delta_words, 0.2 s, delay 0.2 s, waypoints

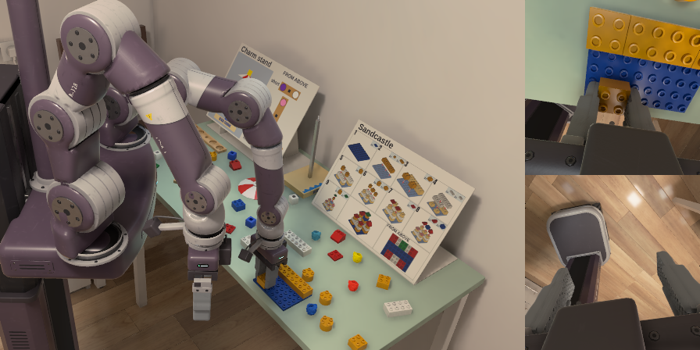R -52 739 711, -1 100 0, 5 0 -100, 94. L 84 1029 1048, 0 100 0, 61 0 -79, 30. Base. Camera 1057, 4 56 83, 100 -7 0

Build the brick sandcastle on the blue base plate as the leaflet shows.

R right 0 tipaway 0 L left 1 down 8 tipaway 0 close 30 B501500500
